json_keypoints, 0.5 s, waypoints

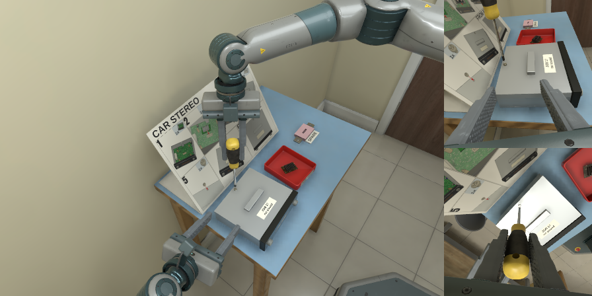R 687 33 214, -13 21 -97, -85 -52 0, 32. L 641 168 100, 9 -88 -47, -99 -10 0, 70. Base. Camera 406 423 815, 40 -50 -77, -82 -56 -7
{"right": {"points": [702.4, 8.1, 330.2, 709.6, 46.4, 213.7, 664.8, 19.2, 213.8]}, "left": {"points": [630.3, 273.3, 155.9, 596.2, 163.1, 99.7, 686.0, 172.4, 99.7]}, "base": [0.0, 0.0, 0.000]}

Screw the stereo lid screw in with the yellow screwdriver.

{"right": {"points": [718.2, 42.9, 336.3, 687.9, 48.8, 220.0, 690.3, 28.7, 220.1]}, "left": {"points": [630.5, 273.8, 155.4, 596.5, 163.7, 99.2, 686.2, 173.0, 99.2]}, "base": [-0.1, 0.0, 0.000]}
